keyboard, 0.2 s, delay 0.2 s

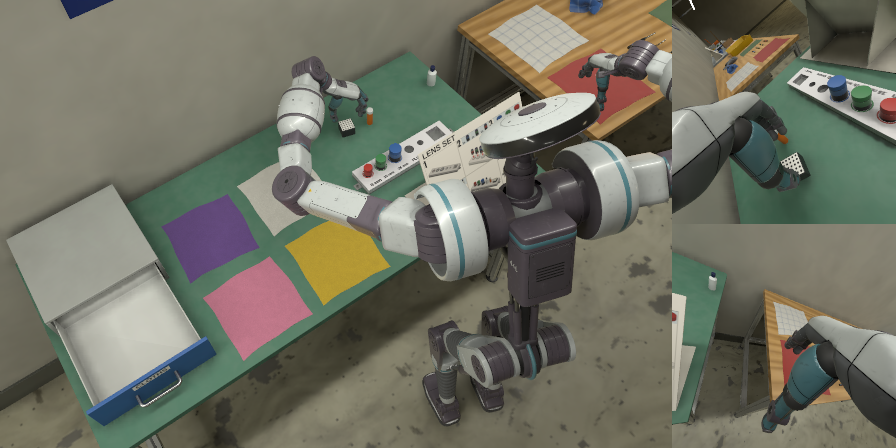R 745 1461 1403, 0 100 0, -14 0 99, 119, tips 21 -14 152, 30 130 154, 6 130 155. L -33 1626 1480, 1 100 0, -95 1 -30, 69, tips 21 -12 154, 30 -102 155, 6 -101 155. Base. Camera 1742, -4 85 53, 100 5 0

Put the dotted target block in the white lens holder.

L> a1 f9 w6 x3 thumb 0 -3 0
